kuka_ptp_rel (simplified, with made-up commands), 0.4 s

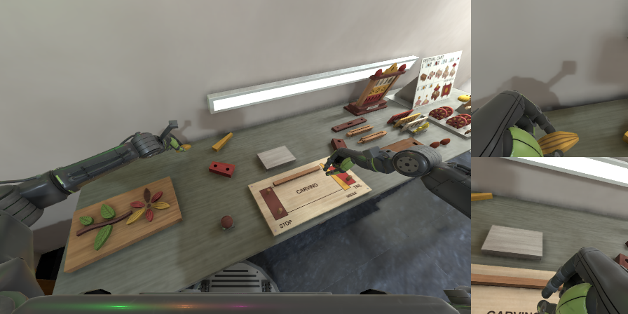R joints 2 78 -8 113 81 -47 27, 438 -336 866, -2 38 -93, 100 4 -1, 0, tips 15 38 124, 16 56 126, 6 43 74, -10 40 66, -21 39 60. L joints 60 54 -73 101 32 -55 102, 590 237 834, 29 -41 -87, -84 -54 -3, 10, tips 15 -29 124, 16 -64 125, 7 -45 62, -10 -43 56, -22 -42 51. Torso joints 362. Base. Head 0 49. Camera 100 -1 1328, 66 0 -75, 0 -100 0

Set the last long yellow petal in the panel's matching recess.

R: PTP_REL {A1 0.13, A2 -0.05, A3 -0.05, A4 -0.03, A5 0.00, A6 -0.10, A7 -0.01}
L: PTP_REL {A1 1.31, A2 9.45, A3 -3.34, A4 0.80, A5 17.89, A6 16.83, A7 -24.12}
L: GRIP(0.0)
